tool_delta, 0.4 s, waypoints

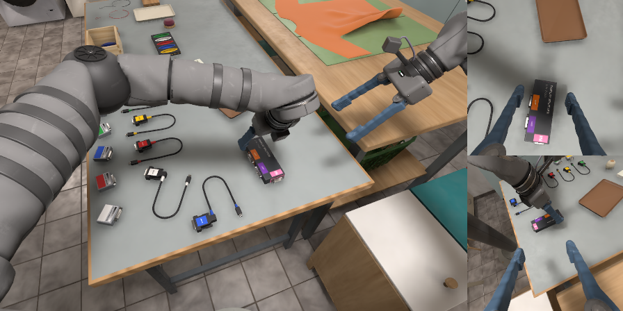R 269 425 442, -63 77 -4, -6 0 100, 92. L 74 534 479, -16 91 39, 93 0 37, 92. Camera 600, 0 79 62, 100 0 0

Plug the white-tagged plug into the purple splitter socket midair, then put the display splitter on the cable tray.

R499500500501499500500 L499499503499500500490
